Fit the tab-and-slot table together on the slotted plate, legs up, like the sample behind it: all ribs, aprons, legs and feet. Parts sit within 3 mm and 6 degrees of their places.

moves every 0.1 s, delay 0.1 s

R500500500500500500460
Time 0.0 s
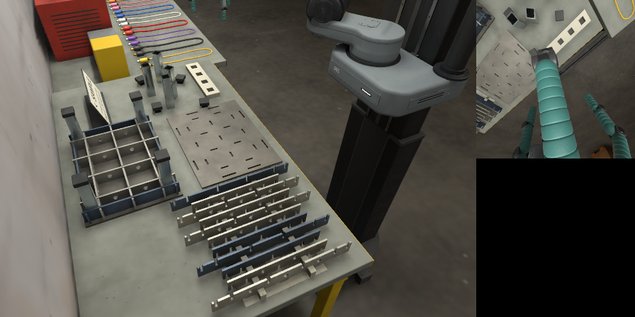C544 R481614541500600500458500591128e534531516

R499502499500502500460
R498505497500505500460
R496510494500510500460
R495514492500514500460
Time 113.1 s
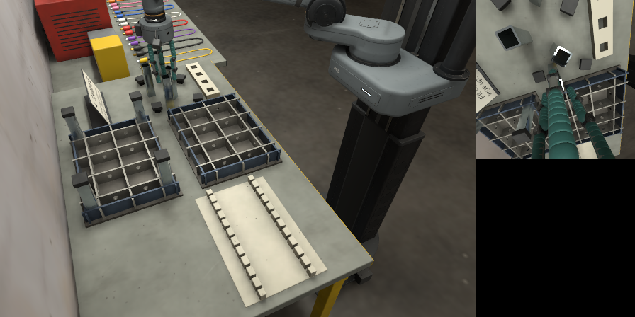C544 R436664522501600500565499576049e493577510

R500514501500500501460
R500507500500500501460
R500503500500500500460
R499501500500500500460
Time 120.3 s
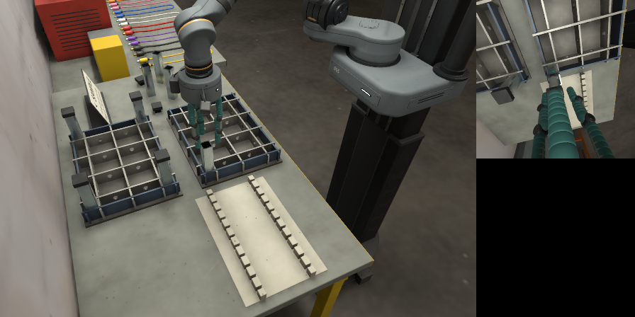C544 R478654428501600500560499580049e517551460

R500500500
B500494500
B500484500
B500472500
B500461500
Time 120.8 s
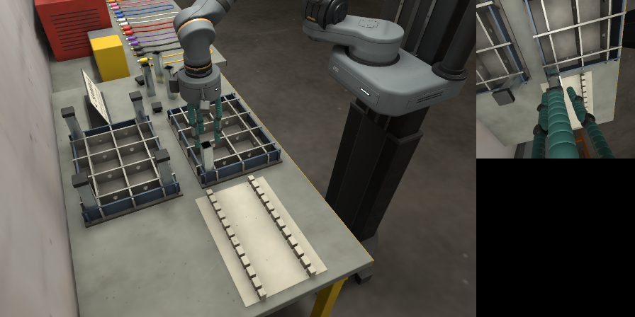C544 R477654430501600501559499580049e516551463

B500452500
B499445500
B499439500
B500437500
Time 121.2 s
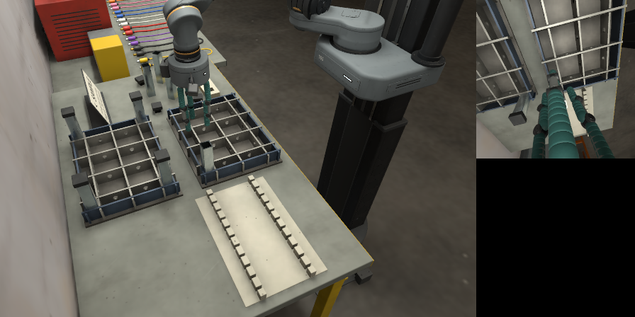C544 R468654449501600501560499580049e507551481

B500436500
B500437500
B500441500
B499446500
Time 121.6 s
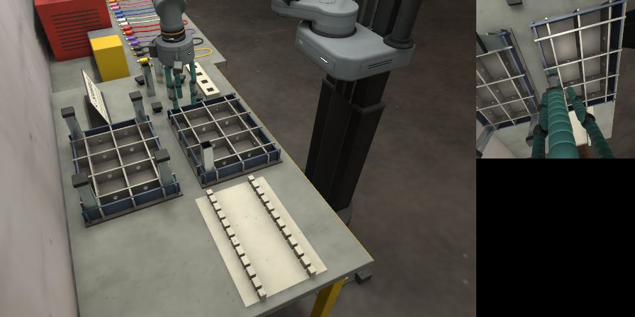C544 R456654476501600500560499580049e495551507

B499453500
B500461500
B500472500
B500483500
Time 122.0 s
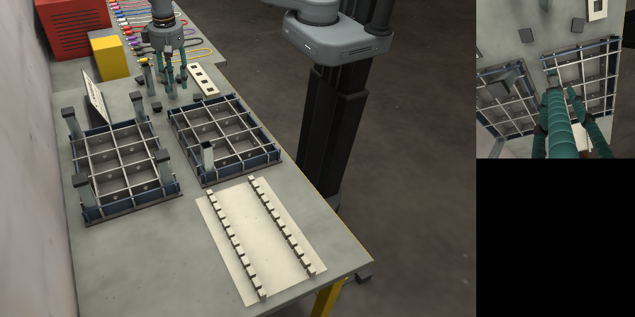C544 R447654495501600500560499580049e487551527

hold
hold
hold
hold
